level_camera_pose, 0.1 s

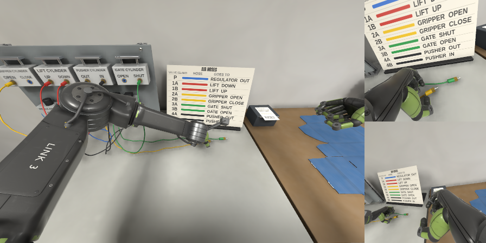R 428 257 313, -77 62 14, 17 -1 99, 15, tips 17 25 106, 17 68 107, 6 43 74, -10 40 66, -21 39 59. L 113 471 414, 37 93 7, 18 0 -98, 15, tips 17 -26 106, 17 -69 108, 6 -43 74, -10 -41 67, -21 -39 59. Base. Camera 1344, 0 65 76, 100 0 0
R607564328423562514517499599015t500500500i500500500m500500500r500500500l500500500 L528618353537593507518500402015t500500500i500500500m500500500r500500500l500500500 B500500500

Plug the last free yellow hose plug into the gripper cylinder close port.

Rt500501500 L529619354537593508521500402015t499501500
